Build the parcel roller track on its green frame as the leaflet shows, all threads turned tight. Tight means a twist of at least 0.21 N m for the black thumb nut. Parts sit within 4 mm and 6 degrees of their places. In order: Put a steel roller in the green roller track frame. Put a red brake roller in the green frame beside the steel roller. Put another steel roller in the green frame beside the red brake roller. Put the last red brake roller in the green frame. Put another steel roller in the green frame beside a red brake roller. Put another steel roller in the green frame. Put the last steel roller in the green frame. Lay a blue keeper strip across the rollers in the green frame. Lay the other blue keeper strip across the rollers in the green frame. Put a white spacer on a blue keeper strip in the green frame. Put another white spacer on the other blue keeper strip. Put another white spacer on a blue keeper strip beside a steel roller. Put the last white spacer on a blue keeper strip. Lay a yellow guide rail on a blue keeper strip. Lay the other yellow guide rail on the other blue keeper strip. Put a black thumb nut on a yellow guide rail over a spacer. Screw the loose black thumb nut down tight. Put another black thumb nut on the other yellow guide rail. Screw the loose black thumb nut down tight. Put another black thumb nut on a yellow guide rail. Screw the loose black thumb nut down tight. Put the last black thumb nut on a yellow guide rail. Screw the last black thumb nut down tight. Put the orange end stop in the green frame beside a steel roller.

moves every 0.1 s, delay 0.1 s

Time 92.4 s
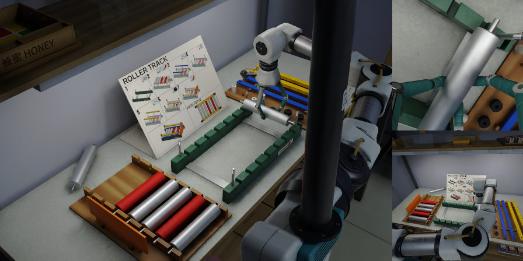C537 R561732575509599510563487576037t500476702i521514699m479514699e619660504

R500501496
R500504494501501500500
R501508494
R501509496
R500511497500500500500
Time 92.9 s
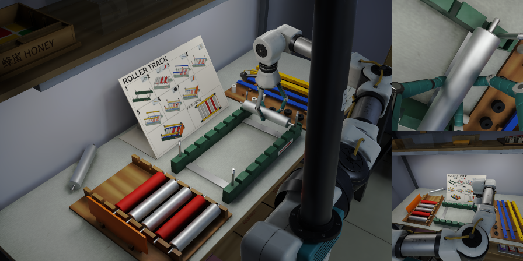C537 R561734574509599511564486576037t500476702i521514699m479514699e620661504

R500514498
R500515498
R500515498
R500510498
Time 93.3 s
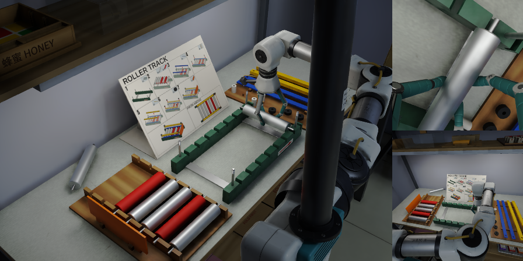C537 R561739573509599511564486576037t500476702i521514699m479514699e620662504

hold
hold
hold
R500498498t500507498i501499500m498499500
Rt500502499m499500500
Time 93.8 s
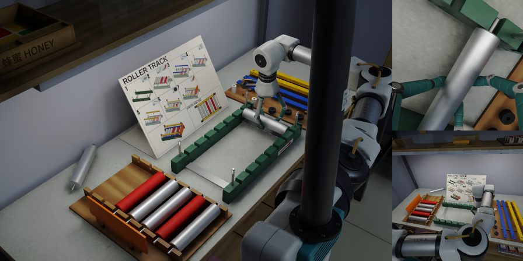C537 R561742573509599511564486576038t500476702i522515699m479515699e620662504

Rt500499500i500499500
Ri501499500m499499500
Rt500499500i502500500m498500500
Rt500499500i503500500m497500500
Rt500495499i506502500m494501500
Rt500488498i513504500m488504500
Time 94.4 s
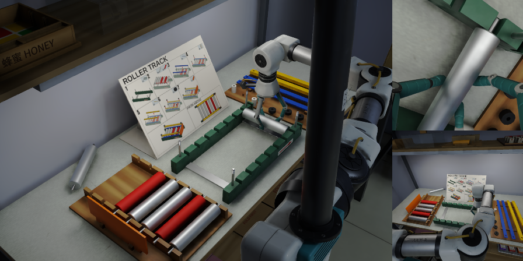C537 R561742573509599511564486576045t500472702i524517699m476517699e620662504

Rt500490498i512504500m488504500
Rt500496499i506502500m494502500
Ri499500500m501499500
Ri497498500m504498500
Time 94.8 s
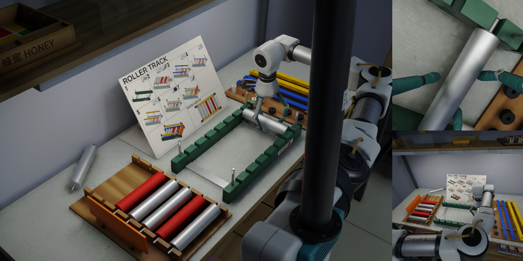C537 R561742573509599511564486576067t500462700i535521699m465520699e620662504

R501497498i497498500
R501488498
R500478498
R498469496
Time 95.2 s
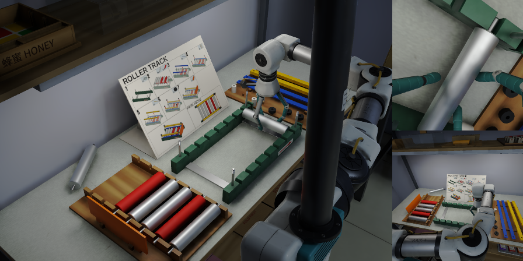C537 R561741573509599511564486576062t500463700i532519699m468518700e620662504

R495467493500501500500
R490472488500504500500
R483480481500507500500
R473487471499513501500
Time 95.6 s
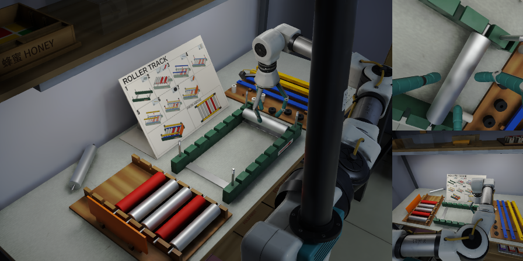C537 R559731571509599510566486574062t500463700i532519699m468518700e620661504

R463491462499519502500
R455493453499524502500
R450493447499527502500
R447493443499529501500e475489512
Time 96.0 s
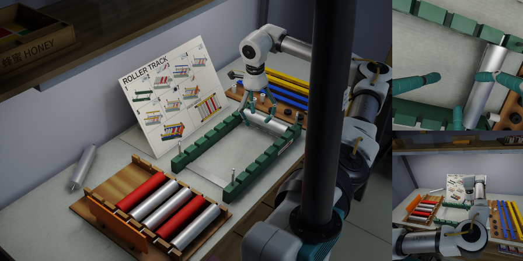C537 R546728559509599508580488558062t500463700i532519699m468518700e617660505

R446493442499530501500e471488513
R446493442499530501500e467487513
R446493442499530501500e464488513
R446493443498530501500e460488513
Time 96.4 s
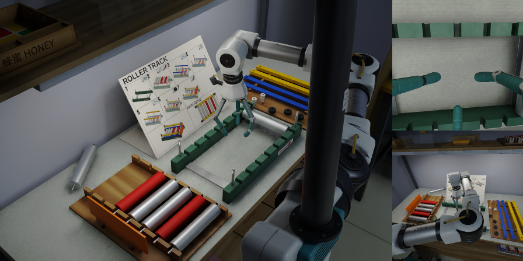C537 R528726540510599504595489528062t500463700i532519699m468518700e607656510

R446493443498530501500e458488511
R446493443499530500500e454487509
R446493443499530500500e452488508
R446493442499530499500e448488506
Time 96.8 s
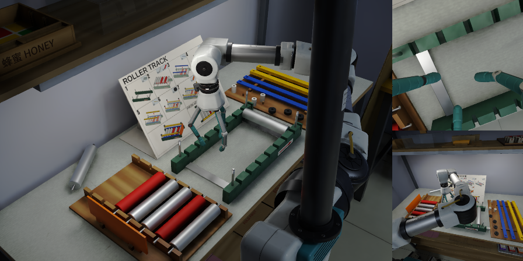C537 R509725521510599499599490494062t500463700i532519699m468518700e593651514

R445493442499530499500e446488504
R444495444499529499500
R443497446499528499500
R439503451499524499500
